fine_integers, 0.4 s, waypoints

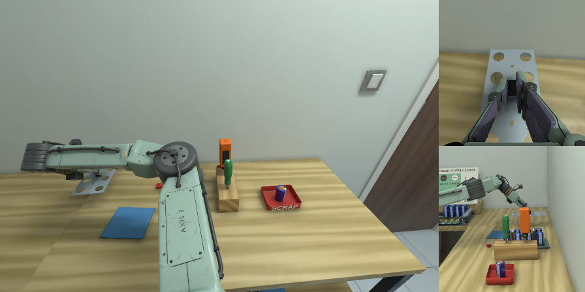R 894 290 114, 70 -8 -71, -12 -99 0, 13. Base. Camera 242 -24 552, 82 -23 -52, -27 -96 0
89406,29033,11421,28573,-1691,11842,1330,0,0,0

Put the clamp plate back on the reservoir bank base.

87428,21853,14319,28559,-1704,11856,614,-11,-1,-2
